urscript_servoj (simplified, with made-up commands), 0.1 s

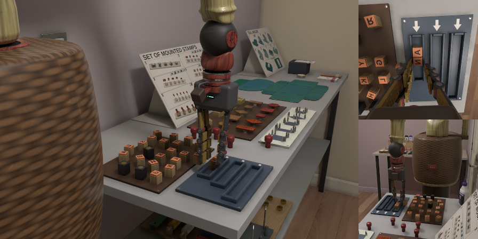R joints 16 54 9 110 2 8 -20, 511 -132 46, -1 1 -100, 4 -100 -1, 26. Torso joints 418. Camera -181 -488 395, 79 52 -32, 55 -84 1
servoj([0.2728, 0.9353, 0.1565, 1.9145, 0.0340, 0.1359, -0.3498])
rq_move(204)
set_torso([0.418])

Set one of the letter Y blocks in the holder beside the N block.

servoj([0.2286, 0.8962, 0.1535, 1.9366, 0.0303, 0.1555, -0.3016])
